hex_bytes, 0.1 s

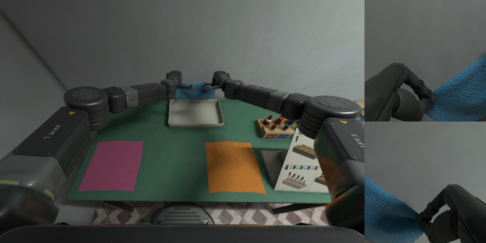R 179 500 654, -7 87 50, -6 -50 86, 0, tips 12 44 120, 22 42 122, 6 56 121, -10 43 56, -22 42 51. L -20 499 655, 7 86 50, -8 50 -86, 0, tips 13 -45 119, 23 -43 123, 5 -56 122, -10 -43 56, -22 -42 51. Base. Head 0 52. Camera 677, 0 79 61, 100 0 0

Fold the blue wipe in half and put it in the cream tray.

8017E8810800800800FFF800800800800800800800800800800800800800800800801818810800800800FFF800800800800800800800800800800800800800800800800800800800800
